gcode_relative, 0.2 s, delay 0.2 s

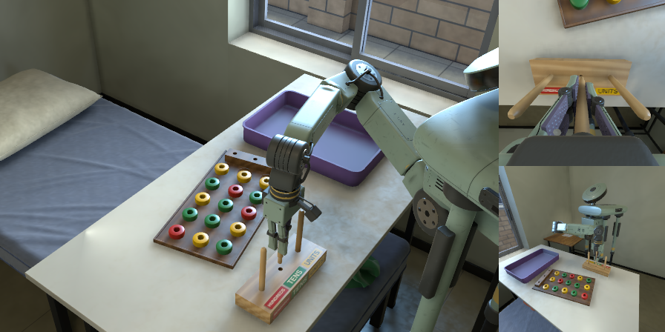R 390 320 122, 1 0 -100, 40 -92 1, 11. Base. Camera -376 883 1065, 67 -42 -61, -51 -86 2

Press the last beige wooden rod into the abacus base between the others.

G91 G1 X-0.8 Y0.1 Z-0.5 A0.0 B0.0 C0.0 S0.1
